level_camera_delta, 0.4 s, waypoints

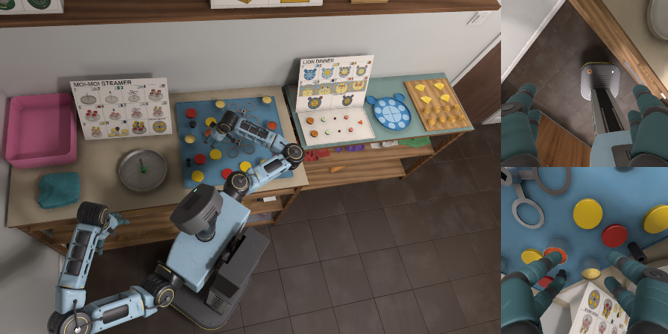R 22 1465 848, -27 95 14, -48 0 -88, 52, tips 19 -34 131, 19 34 131, -19 34 131, -19 -34 131. L -320 1259 321, 0 100 0, 55 0 84, 112, tips 19 66 131, 19 -66 131, -19 -66 131, -19 66 131. Base. Camera 1607, 12 89 43, 99 -14 0

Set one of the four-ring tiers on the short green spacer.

R659542549499499497500t500500500i500500500m500500500r500500500 L500500500500500500500
